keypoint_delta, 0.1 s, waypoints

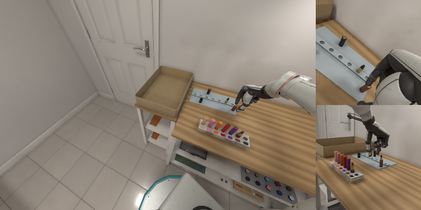R 504 507 442, -1 100 -1, 33 2 94, 24, tips 21 35 176, 22 99 178, 9 61 105, -14 57 93, -30 56 85. Base. Camera 611, 0 75 66, 100 0 0

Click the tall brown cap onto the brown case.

R530510534504501511501499502t500500500i500499500m500500500r500500500l500500500 B500500500
